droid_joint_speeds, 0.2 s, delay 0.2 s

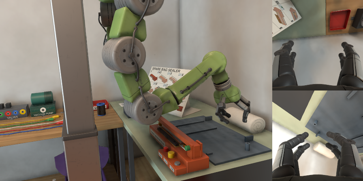R joints -10 -20 26 111 145 109 23, 476 -126 152, 46 8 -88, -61 75 -25, 48, tips 18 -32 147, 18 32 147, -18 32 147, -18 -32 147. L joints 80 22 60 38 130 135 43, 184 770 329, 5 25 -97, -99 12 -2, 126, tips 18 74 147, 18 -74 147, -18 -74 147, -18 74 147. Torso joints 822. Base. Camera -116 -852 472, 25 94 -22, 96 -27 -6

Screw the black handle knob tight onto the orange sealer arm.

done
